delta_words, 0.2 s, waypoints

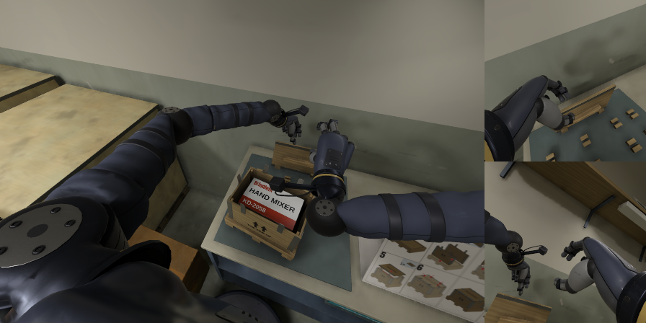R 202 323 365, 18 50 85, 25 -85 45, 48, tips 15 15 124, 24 78 125, 6 78 125, -10 40 66, -22 39 59. L 226 501 583, 40 91 -15, -42 3 -91, 33, tips 15 -23 124, 24 -71 125, 6 -71 125, -10 -40 66, -22 -39 60. Base. Camera 734, 0 74 67, 100 0 0

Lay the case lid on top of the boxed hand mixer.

R right 5 up 8 away 2 tipaway 3 tipright 1 close 8t500507499i500495499m500495499r500500499l501500500 L right 25 down 19 away 7 tipnear 1 ccw 5 open 1t500499500r499500500l500500500 B500500500
